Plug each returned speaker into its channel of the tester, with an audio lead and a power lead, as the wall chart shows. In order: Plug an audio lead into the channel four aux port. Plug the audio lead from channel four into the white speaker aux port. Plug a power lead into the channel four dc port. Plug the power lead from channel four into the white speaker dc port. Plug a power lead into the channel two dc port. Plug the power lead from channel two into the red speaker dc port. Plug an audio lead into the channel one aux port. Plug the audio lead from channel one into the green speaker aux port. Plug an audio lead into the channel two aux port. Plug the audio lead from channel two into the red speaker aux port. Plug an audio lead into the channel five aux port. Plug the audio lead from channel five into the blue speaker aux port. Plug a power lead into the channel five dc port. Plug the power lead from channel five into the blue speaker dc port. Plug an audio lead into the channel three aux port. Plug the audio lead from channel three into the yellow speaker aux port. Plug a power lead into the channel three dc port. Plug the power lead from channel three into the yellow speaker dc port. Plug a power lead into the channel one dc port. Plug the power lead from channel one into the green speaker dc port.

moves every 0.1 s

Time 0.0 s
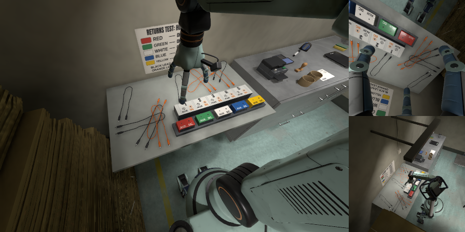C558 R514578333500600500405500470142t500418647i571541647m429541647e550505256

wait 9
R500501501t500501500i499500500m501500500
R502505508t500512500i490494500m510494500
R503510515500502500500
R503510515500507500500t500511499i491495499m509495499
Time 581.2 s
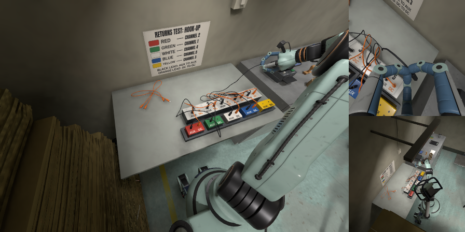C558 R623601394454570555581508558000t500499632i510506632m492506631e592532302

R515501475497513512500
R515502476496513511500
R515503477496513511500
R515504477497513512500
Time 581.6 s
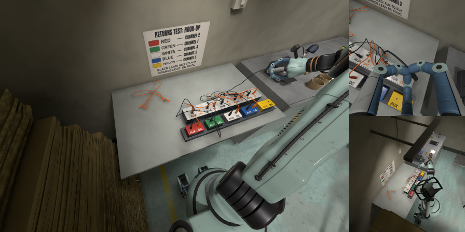C558 R630602382455564562589527538000t500499632i510505632m492506631e594529296

R516504476498514512500
R515504477498513512500
R514505477498513512500
R514508479497513512500
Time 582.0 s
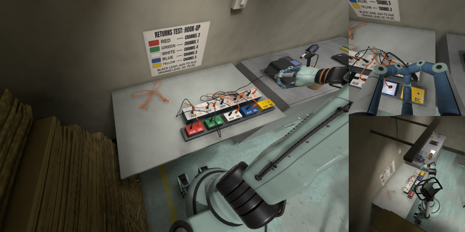C558 R635603374456559568588542521000t500499632i510505632m492506631e597528291

R512509481498512512500
R507506488499507508500
R503502496
hold
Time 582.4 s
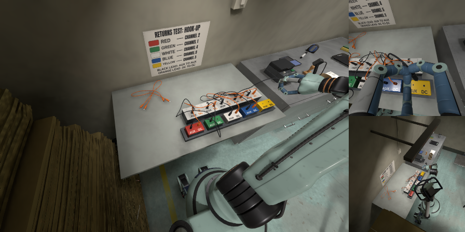C558 R640606367458554573584554508000t500500632i510505632m492506631e599528289

hold
hold
R503509494499505506500
R507518488498510512500
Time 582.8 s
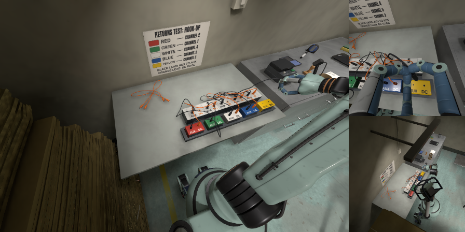C558 R640607366458553574582557505000t500500632i510505633m492506631e600529289

R508523488497511514500
R505524492497509514500
R503522495498507512500t500513489i480490483m517489485
R501520497498506510500t500510492i484493488m513491490
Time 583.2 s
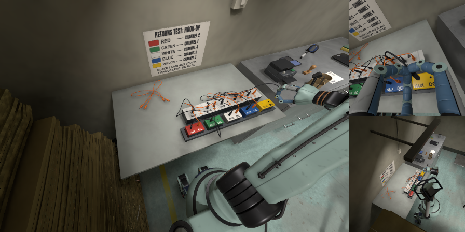C558 R643617363458548578569572492000t500499632i511504633m492506631e606533289

R500519499499505507500t500512490i481492485m515490487
R500518500499503504500t500514488i479490482m518489484
R500510500500501502500t500512491i482492487m514491488
Rt500510492i484494489m512492490
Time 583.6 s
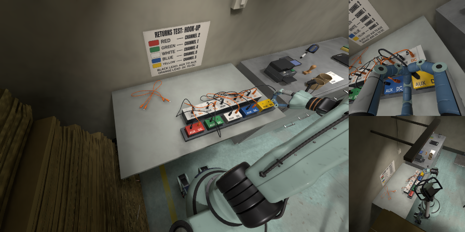C558 R643623362459546579563577488000t500499632i512504633m493506632e609537290

hold
hold
Rt500511491i483493487m513491489
Rt500510492i484493488m512492490
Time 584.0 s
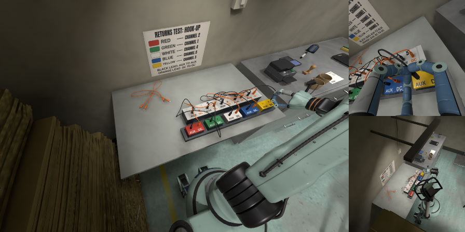C558 R643623362459545579563577489000t500499633i512504633m492506632e609537290

R499500500499500500500
R498501499499501501500
R498501498499501502500
R497501497499501503500
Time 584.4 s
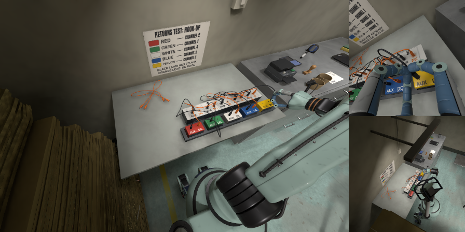C558 R642623362459545579561578487000t500499633i512504633m492506632e609537290

R497500497499501502500
hold
hold
hold
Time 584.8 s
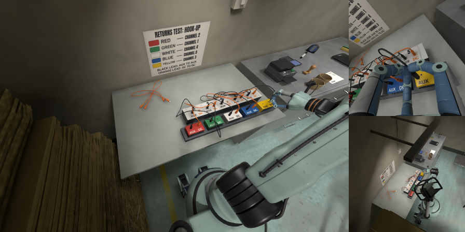C558 R641623361459545579560579486000t500499633i512504633m492506632e608536290

R501501505
R501502509
R501505510
R500508508
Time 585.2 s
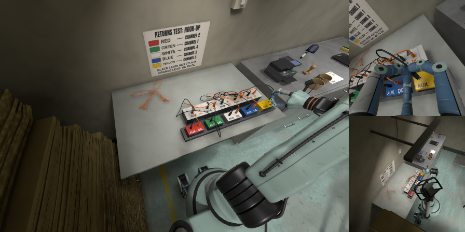C558 R642624364458545579560579486000t500499633i512504633m492506632e609538291

R498510505
R496511503
R496512502
R496511501
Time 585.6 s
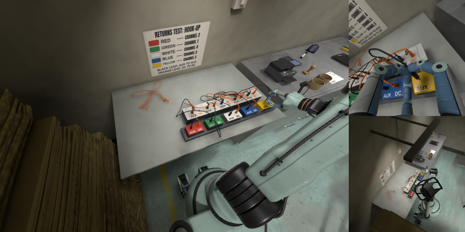C558 R641629366459545579560579486000t500499633i512504633m492506632e610540293

R497509501
R497508501
R498507501
R499505500
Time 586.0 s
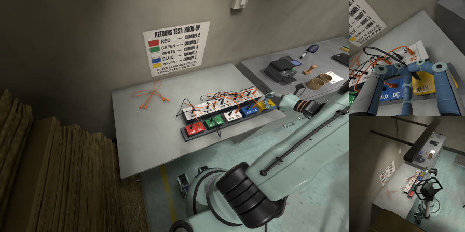C558 R639633366459545579560579486000t500499633i512504633m492506632e611542294

R500502499
R502500497499501501500
R503500496t500511491i483493487m513491489
R503500496
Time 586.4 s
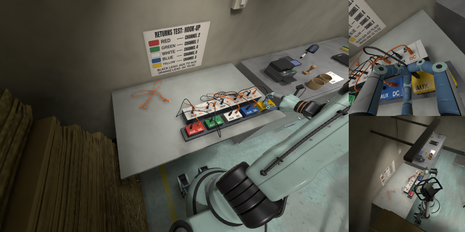C558 R640633365459546579559579485000t500499633i512504633m492506632e611542294

R503500496500500501500t500510492i484493489m512492490
R503500496t500511491i483493487m513491489
R501500498499500501500t500510492i484493489m512492490
Ri484493488
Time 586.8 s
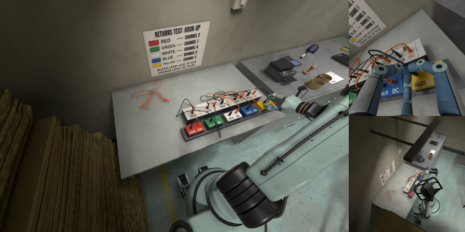C558 R641633364458545579558580484000t500499633i512504633m492506632e612542293

hold
R500500500
hold
hold
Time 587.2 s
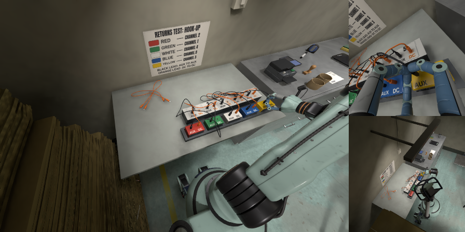C558 R641633364458546579558580484000t500499633i512504633m492506632e612542293

R500502500
R500504500
R500506500
R500507500t500512489i481492485m515490487
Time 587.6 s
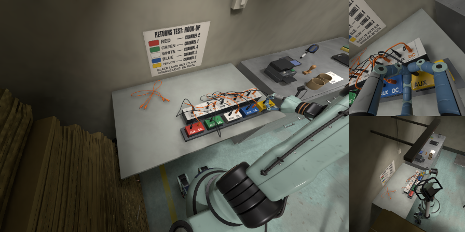C558 R641634364458546579558580484000t500499633i512504633m492506632e612542294

R500508500t500514487i479491482m517489484
R500507499t500516485i477489479m519488481
R500508499t500518483i475488476m521487478
R500509500t500520482i473488474m523486476
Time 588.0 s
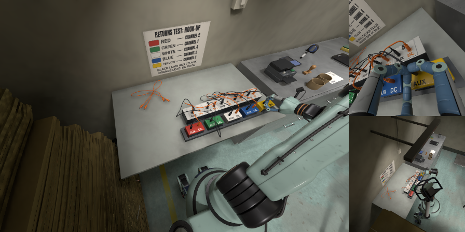C558 R641635364458545579558580485000t500499632i512503633m493505632e613543294

R500510500t500519482m522486476
R500511500t500517485i476490479m520488480
Rt500515488i479491483m517489484
Rt500514490i481494486m514491487
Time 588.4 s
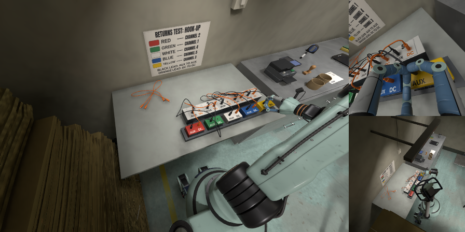C557 R641636364459545579559580485000t500497632i512502632m493504632e614544294

Rt500512492i484496489m511493490
Rt500510495i488498493m508495494
R500508501t500508495i490498494m506497495
R500504501t500501498i495501496m501500497
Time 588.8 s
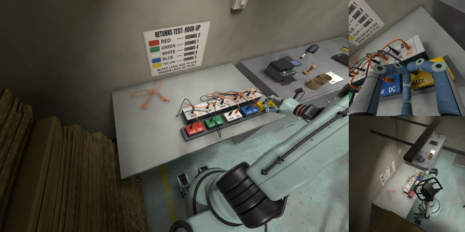C558 R641637364459546579558580485001t500497633i512502633m492504632e614544294

R500499500t500487499i505506498m491505499
R499499500t500478500i510511499m485509501
Rt500478501i512512501m485509502
Rt500485500i509508501
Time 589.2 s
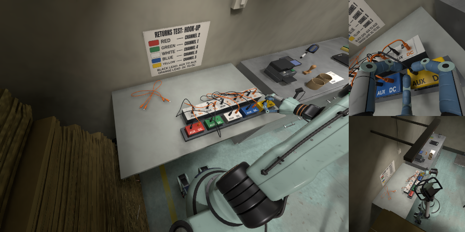C558 R641637364458546579558580484023t500481633i518509632m483510632e613544294

Rt500494500
R501499500i501501500
R503494496
R505487491
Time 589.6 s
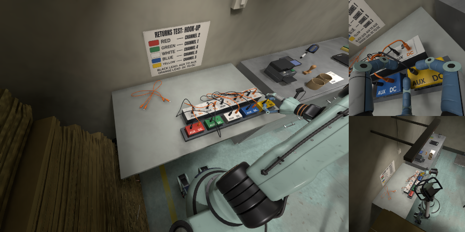C558 R641636363458546579558580484041t500472633i524514633m476514633e613543293

R505479487
R504472487
R499465490500499499500
R492460494499498497500
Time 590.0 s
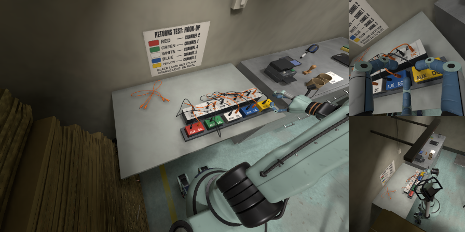C558 R643626358459546579558580484040t500472633i524514633m475514633e609536289

R479462500498494495500
R466468505496490494500
R457477509494487495500
R452485510494487496500
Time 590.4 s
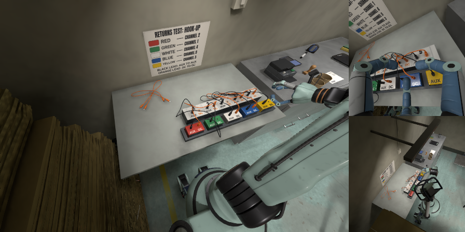C558 R629610359453554570566574488040t500472633i524514633m475514633e596525287

R452489510494486496500
R450490510494485496500
R450492511494485495500
R450494511494484495500
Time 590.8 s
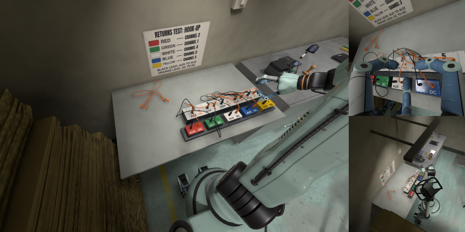C558 R607607363444563554573568496040t500472633i524514633m475514633e583520289

R450495510495484495500
R450495510495484495500
R450496510496484494500
R451497511497483494500
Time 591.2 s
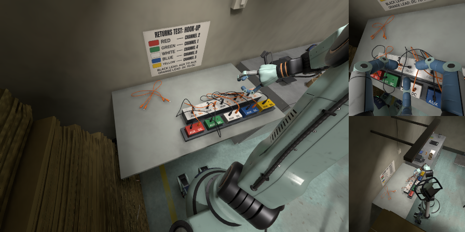C558 R585605367439572535578562509040t500472633i524514633m475514633e572517291

R451498510497483494500
R451499510497484494500
R450499510498484494500
R451500510499483494500
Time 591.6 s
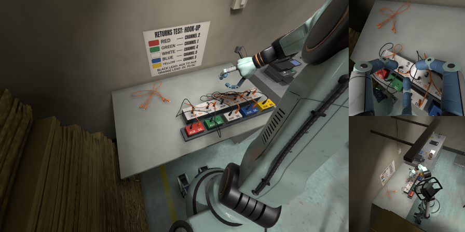C558 R567605371440578518580556524040t500472633i524514633m475514633e564517293

R451501510499483493500
R450503510499483493500
R449504510500484493500
R449505510501484494500
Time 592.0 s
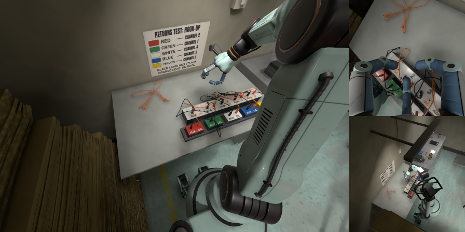C558 R543606375447585501576547546040t500472633i524514633m475514633e556519298

R448506509501484494500
R449508509501485493500
R449509510502485493500
R449511509502486494500
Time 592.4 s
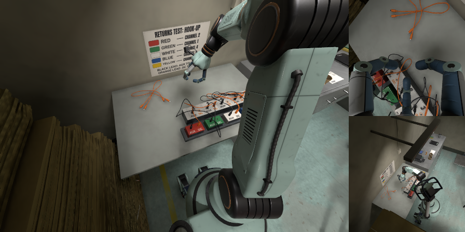C558 R521610379458590491567538564040t500472633i524514633m475514633e547523304

R450514509503487494500
R452517509503488494500
R457525507502489493500
R464533506500490493500
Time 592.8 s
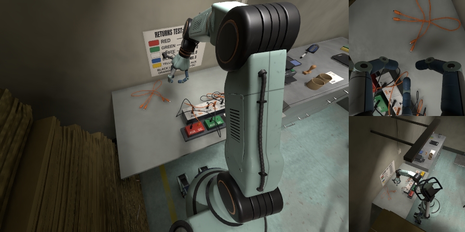C558 R501617383470594486558530576040t500472633i524514633m475514633e537530312

R473540504499492493500
R483543503498495492500
R490540502498496492500
R493535501499497494500
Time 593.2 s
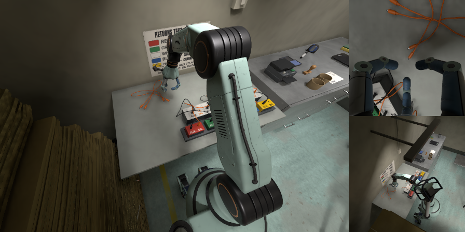C558 R493635384483597481553526581040t500472633i524514633m475514633e528542320

R496529500499498496500
R498522500
R499512500
R500504500
